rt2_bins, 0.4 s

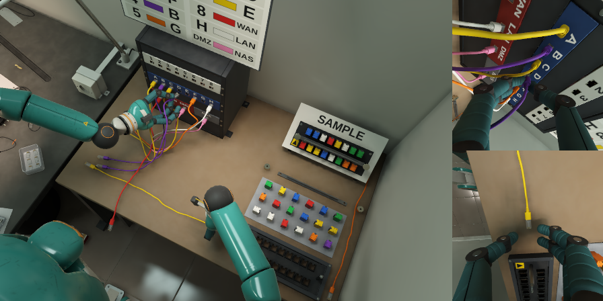R 417 -272 59, -1 1 -100, 100 -1 -1, 30, tips 0 -24 145, 12 24 147, -12 23 147. L 661 16 209, 92 -30 -24, 36 47 80, 12, tips 0 7 145, 12 -12 143, -12 -33 146. Base. Camera 161 -394 1171, 40 17 -90, 46 -89 3

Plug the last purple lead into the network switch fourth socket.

0 128 128 128 128 128 128 193 128 128 128 128 128 128 128 128 128 129 128 128 128 128 128 255 128 128 128 128 128 128 128 128 128 128 128 128
